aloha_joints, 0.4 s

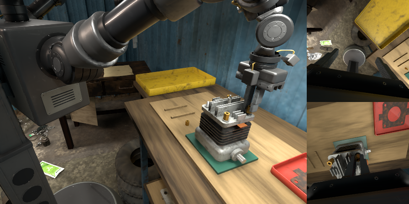R joints -6 122 -8 97 -70 30 131, 357 -641 1035, 0 0 -100, -49 -87 0, 13. L joints 127 0 -114 76 -77 42 163, 550 48 1102, 0 0 -100, 0 -100 0, 110. Torso joints 682. Camera -173 -690 1297, 70 53 -48, 61 -79 0
[2.221, -0.001, -1.988, 1.322, -1.348, 0.729, 2.837, 1.00, -0.112, 2.138, -0.142, 1.690, -1.230, 0.524, 2.280, 0.12, 0.682]

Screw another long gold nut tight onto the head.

[2.220, -0.001, -1.990, 1.320, -1.348, 0.730, 2.835, 1.00, -0.117, 2.138, -0.139, 1.689, -1.228, 0.523, 2.281, 0.25, 0.682]
